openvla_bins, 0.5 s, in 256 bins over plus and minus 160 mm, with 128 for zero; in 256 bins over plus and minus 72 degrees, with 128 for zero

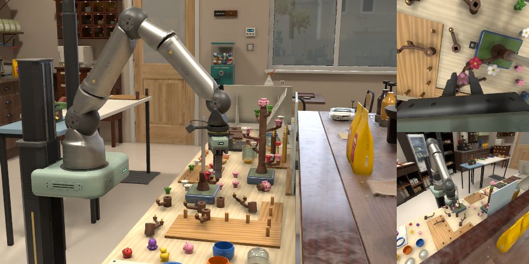R 60 128 1429, -1 98 20, -11 -19 97, 25. Camera 526, 0 -98 -19

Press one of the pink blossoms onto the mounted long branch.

128 137 130 128 128 128 0
